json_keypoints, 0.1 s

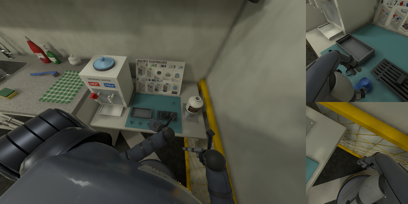R 326 -105 120, 6 58 -81, 36 -77 -53, 96, tips 15 -12 123, 21 106 124, 4 106 125, -13 107 122, -28 104 102. L 410 149 81, 47 -2 -88, -4 -100 0, 36, tips 15 -22 124, 24 -72 125, 6 -72 125, -9 -40 66, -22 -39 59. Base. Head 28 54. Camera 115 34 764, 52 28 -81, 47 -88 0
{"right": {"points": [319.3, -174.6, 217.6, 305.1, -60.0, 151.0, 347.0, -149.2, 89.7], "thumb": [15.0, -12.0, 123.1], "index": [21.1, 105.6, 124.2], "middle": [4.0, 106.3, 125.3], "ring": [-12.5, 106.7, 121.6], "little": [-28.1, 104.4, 102.2]}, "left": {"points": [354.2, 151.8, 187.0, 408.9, 121.3, 80.9, 411.3, 176.9, 80.7], "thumb": [14.6, -21.6, 124.1], "index": [23.5, -72.0, 125.3], "middle": [5.8, -72.5, 125.3], "ring": [-9.5, -40.0, 65.6], "little": [-21.6, -39.5, 59.3]}, "base": [0.0, 0.0, 0.000], "head": [0.489, 0.944]}

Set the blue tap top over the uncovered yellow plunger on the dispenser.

{"right": {"points": [319.3, -174.3, 217.8, 305.1, -59.8, 151.2, 347.0, -148.9, 89.9]}, "left": {"points": [362.3, 156.7, 162.6, 416.9, 124.6, 57.0, 420.3, 179.7, 56.5], "thumb": [14.7, -21.5, 124.2], "index": [23.5, -71.7, 125.3], "middle": [5.8, -71.7, 125.3], "ring": [-9.5, -40.0, 65.7], "little": [-21.4, -39.4, 58.6]}, "head": [0.487, 0.944]}
